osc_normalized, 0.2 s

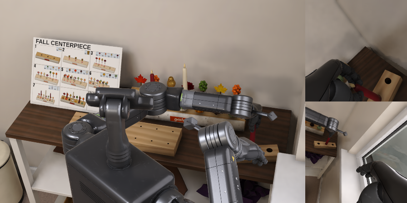R 188 -263 459, 0 0 -100, 100 0 0, 96, tips 15 -12 123, 21 106 124, 4 106 125, -13 107 122, -28 104 102. L 622 -10 163, 8 3 -100, -94 -33 -8, 9, tips 15 -33 124, 24 -57 126, 7 -58 125, -9 -40 62, -21 -39 55. Base. Camera -560 -802 1446, 51 58 -63, 72 -69 -6

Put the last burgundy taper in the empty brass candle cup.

[0.000, 0.000, 0.000, 0.000, 0.000, 0.000, -1.00, 0.000, 0.000, 0.000, 0.000, 0.000, 0.000, 0.000, 0.000, 0.000, 0.000, 0.000, 0.000, 0.000, 0.000, 0.000, 0.032, 0.076, 0.188, 0.000, 0.000, 0.000, 1.00, 0.000, 0.000, 0.000, 0.000, 0.000, 0.000, 0.000, 0.000, 0.000, 0.000, 0.000, -0.011, -0.003, 0.000, -0.010, 0.000, 0.000, 0.000]
